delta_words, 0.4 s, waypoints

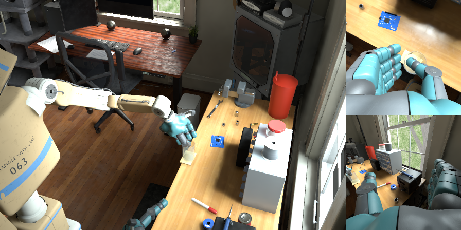R -7 1047 695, 91 7 42, 41 6 -91, 156, tips 0 -96 181, 43 93 184, 14 93 184, -14 93 184, -43 93 184. L 62 1205 1290, 45 89 10, 16 4 -99, 13, tips 0 21 180, 43 -17 183, 14 -17 183, -14 -17 183, -43 -17 183. Camera 1306, 0 63 78, 100 1 0

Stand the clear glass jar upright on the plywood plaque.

R right 0 tipaway 0i500500500m500500500r500500500l500500500 L up 22 near 1 open 1t500500500i500500500m500500500r500500500l500500500
